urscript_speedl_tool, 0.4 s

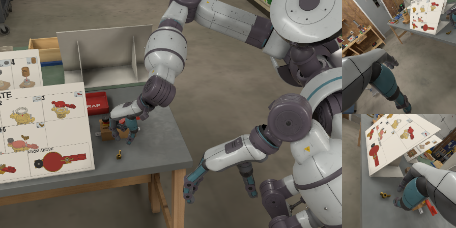R -166 856 1144, -8 100 3, -91 -8 40, 9, tips 21 37 153, 23 78 155, 8 55 93. L 120 659 676, 0 100 0, 100 0 1, 119, tips 21 14 152, 30 -130 154, 6 -130 154. Base. Camera 925, 0 55 83, 100 0 0

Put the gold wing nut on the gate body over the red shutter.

speedl(in_tool([0.031, 0.019, 0.048, 0.00, 0.01, -0.09]), a=5) # right
rq_move(239) # right
set_thumb([0.000, 0.000, 0.000]) # right
set_index([-0.001, 0.003, 0.002]) # right
set_middle([0.000, 0.000, 0.000]) # right
speedl(in_tool([0.000, 0.000, 0.000, 0.00, 0.00, 0.00]), a=5) # left
rq_move(0) # left
set_thumb([0.000, 0.000, 0.000]) # left
set_index([0.000, 0.000, 0.000]) # left
set_middle([0.000, 0.000, 0.000]) # left
set_base([0.000, 0.000, 0.000])
